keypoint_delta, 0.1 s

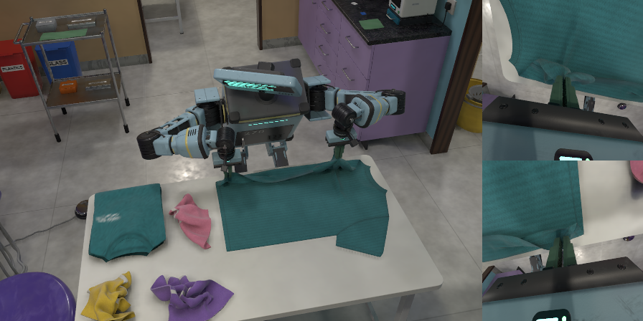R -114 1293 1420, -2 99 14, -99 0 -15, 5. L 338 1238 1453, 0 100 6, -99 1 -16, 4. Base. Camera 2172, -3 65 76, 100 5 0

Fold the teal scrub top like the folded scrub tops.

R500501498505499503496499501 L500502497505499503496499501 B500500500
